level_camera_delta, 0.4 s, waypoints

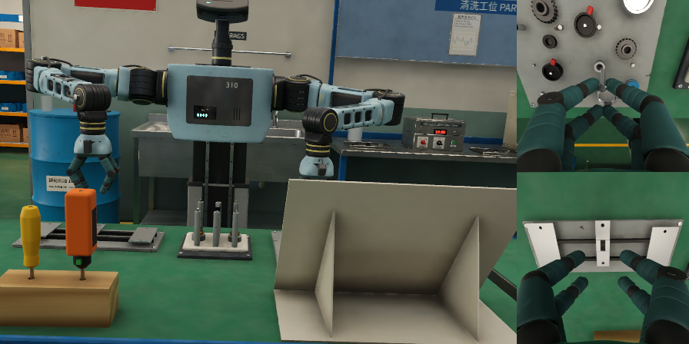R -396 289 1161, 0 100 0, 100 0 3, 39, tips 18 -28 131, 19 27 131, -19 27 131, -19 -27 131. L 158 318 1181, 0 100 0, -100 0 -2, 5, tips 18 10 131, 19 -11 131, -19 -6 130, -19 6 130. Base. Camera 415, 1 19 98, 100 -5 0

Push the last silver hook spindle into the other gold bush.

R500500500500500500501t500500500i500501500m500501500r500500500 L407448481500564500495t500493497i500512495m500507497r500493497 B500500500
